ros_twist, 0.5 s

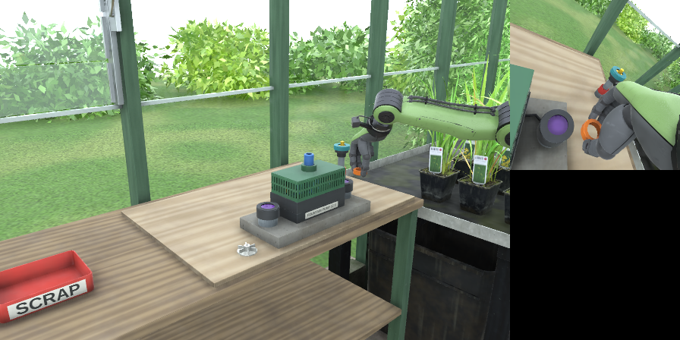R 432 -402 115, 2 0 -100, 55 -84 1, 30, tips 15 24 124, 23 69 125, 6 69 125, -10 43 56. Base. Camera 219 758 486, 40 -86 -31, -91 -42 -2

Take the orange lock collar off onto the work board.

twist: {linear: {x: -0.033, y: -0.054, z: -0.156}, angular: {x: 0.01, y: -0.02, z: 0.20}}
gripper: {position: 0.015}
thumb: {thumb_x: 0.000, thumb_y: -0.002, thumb_z: 0.000}
index: {index_x: 0.000, index_y: 0.000, index_z: 0.000}
middle: {middle_x: 0.000, middle_y: 0.000, middle_z: 0.000}
ring: {ring_x: 0.000, ring_y: 0.000, ring_z: 0.000}
cmd_vel: {linear: {x: 0.000, y: 0.000}, angular: {z: 0.000}}
